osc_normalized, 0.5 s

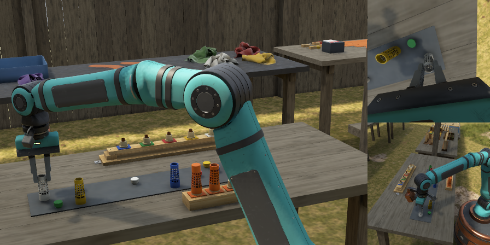R 608 569 76, 0 0 -100, 0 100 0, 23. Camera -786 497 634, 93 -22 -30, -24 -97 -3

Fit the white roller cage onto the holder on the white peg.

[0.313, -0.632, 0.140, 0.000, 0.000, 0.000, 0.63]
